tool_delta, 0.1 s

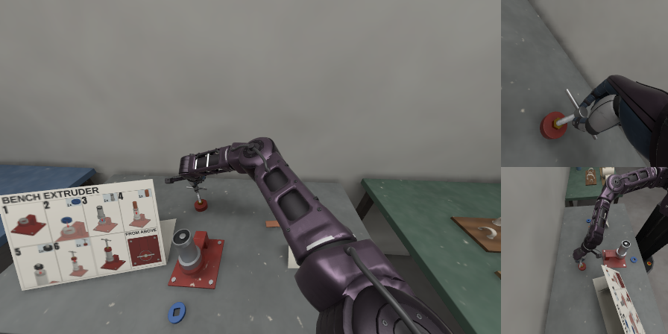R -230 492 517, 0 100 0, -27 0 96, 7, tips 12 25 104, 13 53 106, 5 37 62, -9 34 55, -18 33 50. Base. Camera 615, 0 59 80, 100 0 0

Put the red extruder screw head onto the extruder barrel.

R500500500500500500493t502515495i503483494m500500497r500500497l501500498 B500500500
